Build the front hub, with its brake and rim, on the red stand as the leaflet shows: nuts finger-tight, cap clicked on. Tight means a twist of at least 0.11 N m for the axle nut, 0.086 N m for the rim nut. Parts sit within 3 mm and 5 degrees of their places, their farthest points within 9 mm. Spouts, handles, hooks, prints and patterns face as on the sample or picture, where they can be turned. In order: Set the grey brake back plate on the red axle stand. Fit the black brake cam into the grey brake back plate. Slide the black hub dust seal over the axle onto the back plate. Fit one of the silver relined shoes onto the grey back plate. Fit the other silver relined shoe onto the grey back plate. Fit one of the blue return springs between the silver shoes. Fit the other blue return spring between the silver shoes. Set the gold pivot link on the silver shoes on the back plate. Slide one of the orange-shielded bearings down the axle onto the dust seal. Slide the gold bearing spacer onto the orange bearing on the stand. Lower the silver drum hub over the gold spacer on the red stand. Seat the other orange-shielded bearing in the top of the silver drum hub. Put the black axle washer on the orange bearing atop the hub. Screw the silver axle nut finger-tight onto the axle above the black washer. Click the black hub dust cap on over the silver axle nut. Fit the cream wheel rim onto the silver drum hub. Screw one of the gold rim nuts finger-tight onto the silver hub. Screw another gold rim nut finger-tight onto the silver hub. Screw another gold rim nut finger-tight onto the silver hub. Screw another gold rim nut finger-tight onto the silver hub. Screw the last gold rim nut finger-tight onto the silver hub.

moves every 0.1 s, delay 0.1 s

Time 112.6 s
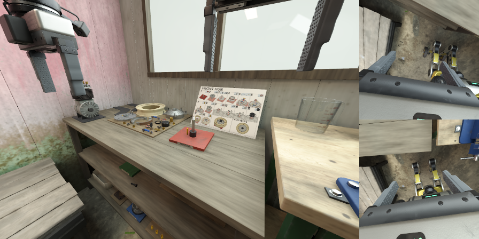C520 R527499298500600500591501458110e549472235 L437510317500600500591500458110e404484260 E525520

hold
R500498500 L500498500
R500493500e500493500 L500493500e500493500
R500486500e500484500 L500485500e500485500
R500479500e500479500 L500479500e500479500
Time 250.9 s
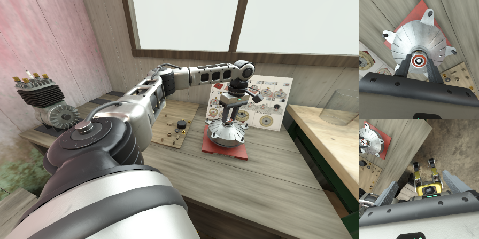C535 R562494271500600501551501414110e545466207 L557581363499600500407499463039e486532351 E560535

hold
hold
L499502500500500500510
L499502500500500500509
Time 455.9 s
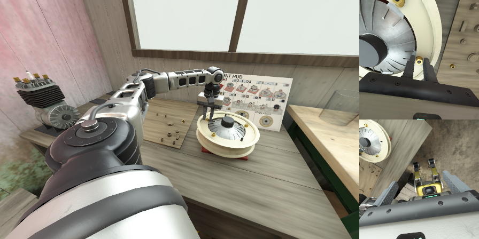C535 R562494271500600501551501414110e545466207 L536588377500600500406500535021e469536352 E560535

Re500502501 L500500500500443500500
L500500500500442500500
L500500500500442500500e500500501
L500499500500443500500
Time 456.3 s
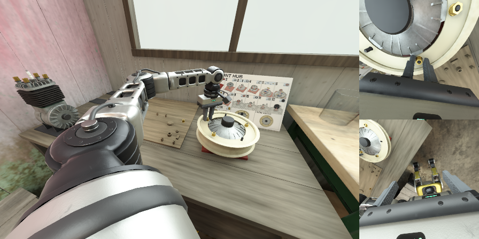C535 R562494271500600500551500414110e545467207 L536588377500600500411500454021e469536351 E560535

L500499500500443500500
L500501500500443500500
L500501500500443500500e500499501
L500500500500443500500
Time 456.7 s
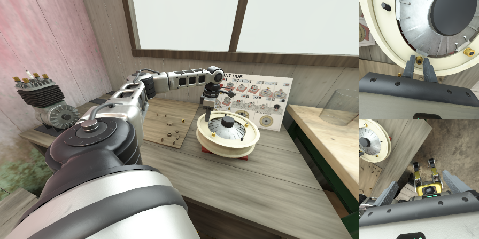C535 R562494271500600500551500414110e545467207 L536588377500600500475500403021e469536352 E560535

L500499500500443500500
L500500500500443500500
L500500500500443499500e499499501
L500500500500443499500
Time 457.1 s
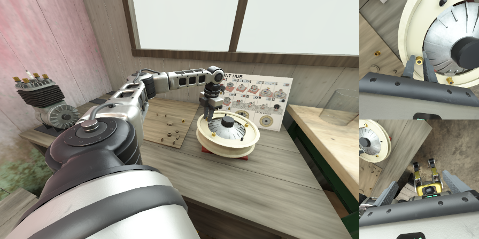C535 R562494271500600501551501414110e545466207 L536588377500600500555500416021e469536351 E560535

L500500500500442500500
L500501500499442500500e501499501
L500500500499447500500
L500499500500466500500
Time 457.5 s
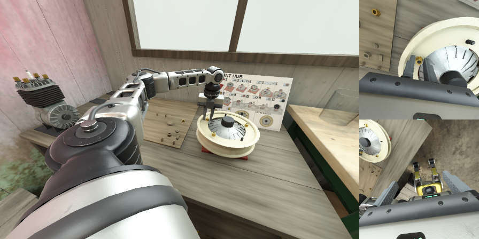C535 R562494271500600500551501414110e545467207 L536588377500600500599500485021e469536352 E560535

hold
hold
L500500500500500500479
hold
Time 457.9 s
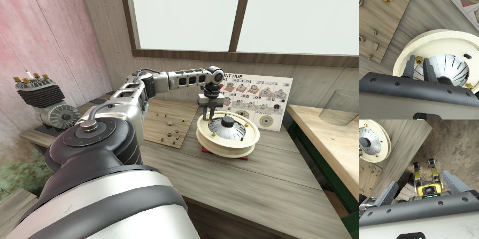C535 R562494271500600501551501414110e545466207 L536588377500600500600500505021e469536352 E560535

hold
hold
L500500500500504500500
L500500500500521500500
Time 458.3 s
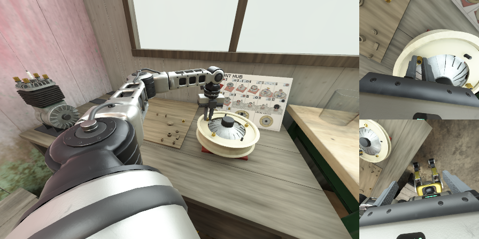C535 R562494271500600501551501414110e545466207 L536588377500600500600500505013e469536352 E560535

L500500500500540500500
L500500500500550500500
L500500500500552500500e499498500
L500500500500552500500
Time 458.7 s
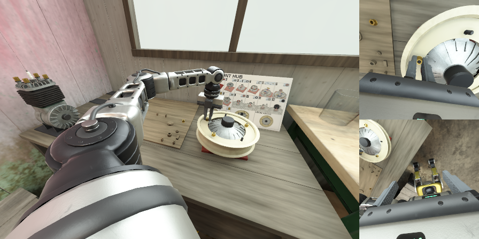C535 R562494271500600501551501414110e545467207 L536588377500600500586500449013e469536352 E560535

L500500500500552500500
L500500500500552500500
L500500500500552500500
L500500500500552500500e499498501
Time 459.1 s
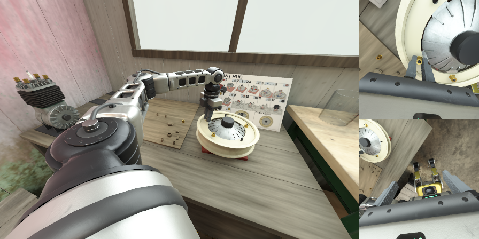C535 R562495271500600501551501414110e545466207 L536589377500600500527500404013e469536352 E560535

L500500500500552500500
L500500500500552500500
L500501500500552500500
L500501500500552500500
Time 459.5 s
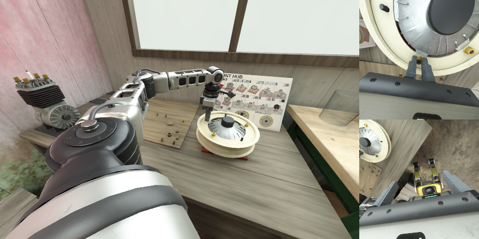C535 R562494271500600501551501414110e545466207 L536588377500600500453500412013e469536352 E560535

L500500500500552500500
L500500500500552500500e499498500
L500501500500552500500
L500501500500552500500
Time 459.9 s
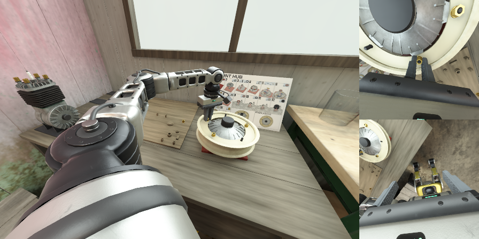C535 R562495271500600500551501414110e545467207 L536589377500600500405500468013e469536352 E560535

L500501500501552500500
L500501500501552500500
L500501500500552500500e499498501
L500501500500552500500
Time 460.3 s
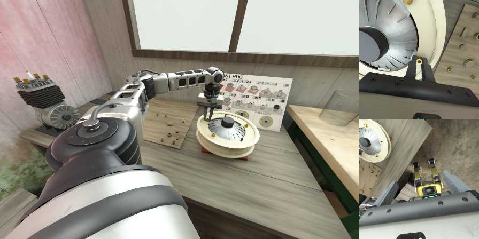C535 R562495271500600501551501414110e545466207 L536589377500600500406500534013e469537352 E560535

L500501500500549500500
L500501500500531500500
L500500500500512500500
hold
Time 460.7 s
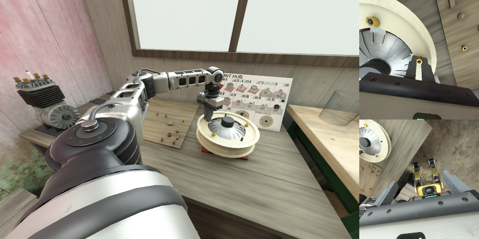C535 R562494271500600501551501414110e545466207 L536588377500600500446500584013e469536352 E560535

hold
L500501500500500500510
L500500500500500500508
hold
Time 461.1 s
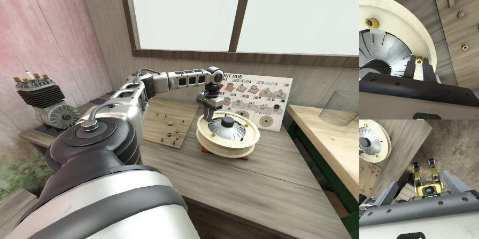C535 R562494271500600501551501414110e545466207 L536589377500600500447500585022e469536352 E560535

hold
L500500500500496500500
L500500500500476500500
L500500500500456500500
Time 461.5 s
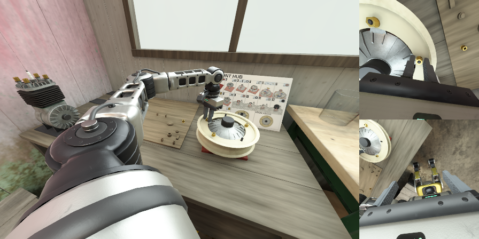C535 R562494271500600501551501414110e545466207 L536588377500600500442500581021e469536352 E560535

L500500500500445500500e499498501
L500501500500443500500
L500500500500443500500
L500500500500443500500
